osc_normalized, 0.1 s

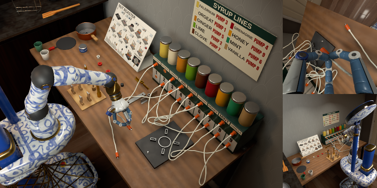R 396 -297 149, -2 -57 -82, 2 82 -57, 3, tips 0 -10 129, 9 1 133, -9 1 133. Base. Camera -15 -992 1324, 38 53 -76, 81 -59 0

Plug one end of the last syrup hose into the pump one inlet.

[0.089, 0.071, 0.069, 0.000, 0.004, 0.147, 1.00, 0.000, 0.008, 0.002, -0.012, -0.006, -0.005, 0.000, 0.000, 0.000, 0.000, 0.000, 0.000]
